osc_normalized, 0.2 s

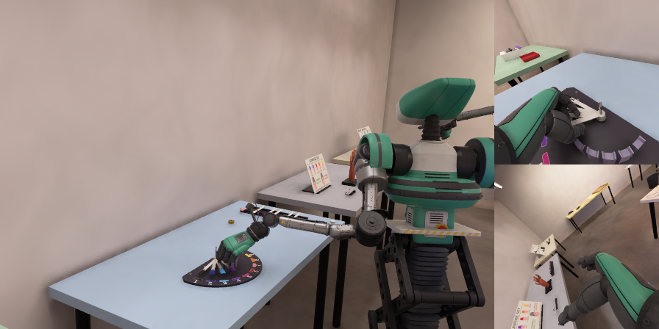R 478 -175 474, 85 40 -34, 38 -92 -12, 96, tips 15 -12 123, 21 106 124, 4 106 125, -13 107 122, -28 104 102. L -96 738 43, 30 34 -89, 59 -80 -11, 7, tips 14 -31 125, 16 -63 126, 6 -43 74, -10 -41 66, -22 -39 59. Base. Camera -1498 676 677, 98 0 -20, 0 -100 4

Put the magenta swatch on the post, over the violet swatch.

[0.000, 0.000, 0.000, 0.000, 0.000, 0.000, -1.00, 0.000, 0.000, 0.000, 0.000, 0.000, 0.000, 0.000, 0.000, 0.000, 0.000, 0.000, 0.000, 0.000, 0.000, 0.000, 0.006, -0.003, 0.067, 0.000, 0.000, 0.000, 0.85, 0.000, 0.000, 0.000, 0.000, 0.000, 0.000, 0.000, 0.000, 0.000, 0.000, 0.000, 0.000, 0.000, 0.000, 0.000, 0.000, 0.000, 0.000]
